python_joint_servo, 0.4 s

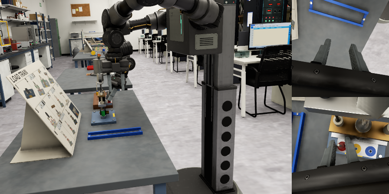R joints 85 2 -117 105 -60 -46 -7, 515 0 883, 55 16 -82, 28 -96 -1, 21. L joints 109 34 -122 110 -65 8 -108, 499 264 991, 0 0 -100, -100 2 0, 42. Torso joints 794. Base. Camera 624 1394 1242, -21 -94 -25, -97 23 -5
right.servo_j([1.485, 0.036, -2.042, 1.825, -1.049, -0.809, -0.124])
right.gripper.move(0.021)
left.servo_j([1.901, 0.592, -2.133, 1.918, -1.128, 0.132, -1.887])
left.gripper.move(0.042)
torso.move(0.794)
base.move(0.000, 0.000, 0.000)

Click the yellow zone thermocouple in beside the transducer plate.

right.servo_j([1.550, 0.043, -2.051, 2.025, -1.205, -0.831, 0.122])
left.servo_j([1.903, 0.590, -2.132, 1.916, -1.130, 0.136, -1.886])
torso.move(0.792)
base.move(0.000, 0.000, -0.001)
